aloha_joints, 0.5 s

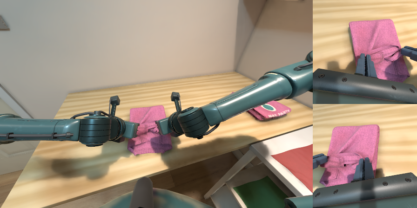R joints 109 34 -119 134 -140 64 -82, 431 -68 842, 65 23 -72, 33 -94 0, 3. L joints 83 41 -94 134 38 -76 80, 427 63 841, 64 -26 -73, -36 -93 2, 3. Torso joints 264. Base. Camera 115 -8 1204, 78 -7 -63, -9 -100 0
[1.447, 0.713, -1.636, 2.346, 0.663, -1.327, 1.392, 0.03, 1.899, 0.601, -2.085, 2.340, -2.438, 1.117, -1.431, 0.02, 0.264, 0.000, 0.000, 0.000]

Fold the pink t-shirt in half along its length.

[1.439, 0.710, -1.642, 2.372, 0.648, -1.354, 1.408, 0.00, 1.890, 0.595, -2.080, 2.416, -2.447, 1.176, -1.389, 0.05, 0.264, 0.000, 0.000, 0.000]
